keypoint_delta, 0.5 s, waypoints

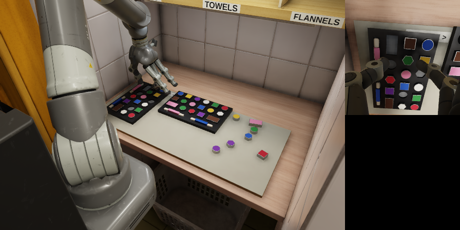R -133 572 942, 3 100 5, 84 0 -54, 51, tips 0 -38 176, 30 122 159, 0 36 178, -30 123 158. Camera 647, -3 63 78, 100 4 0

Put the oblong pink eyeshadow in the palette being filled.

R612498440495502496508500499t500499500i500503497m500501500r500501499
